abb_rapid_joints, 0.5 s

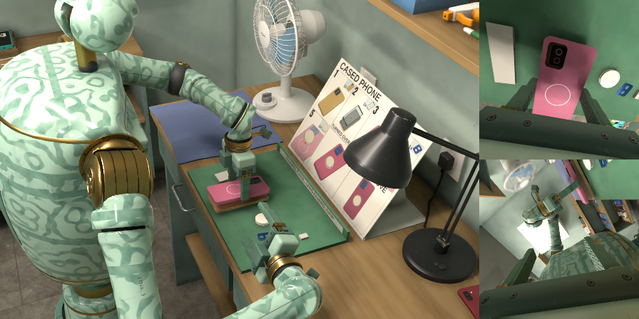R joints -5 41 11 110 164 -103 65, 328 -236 169, -1 100 0, -38 0 -92, 84. L joints 67 19 -77 107 105 -118 -57, 391 25 52, -3 -7 -100, 2 -100 7, 73. Torso joints 341. Base. Camera -46 -1093 1045, 29 74 -60, 93 -36 0
T_ROB_R: MoveAbsJ [-5.3,40.7,11.4,110.2,164.2,-103.4,65.4], vmax, fine, tool0;
T_ROB_R: g_MoveTo 84.4;
T_ROB_L: MoveAbsJ [67.0,19.5,-77.3,106.6,105.3,-117.7,-57.4], vmax, fine, tool0;
T_ROB_L: g_MoveTo 73.3;
Set_torso [341.4];
Set_base [0.0,0.0,0.0];

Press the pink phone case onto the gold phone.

T_ROB_L: MoveAbsJ [66.0,19.5,-77.2,106.4,103.6,-117.1,-57.9], vmax, fine, tool0;
T_ROB_L: g_MoveTo 63.3;
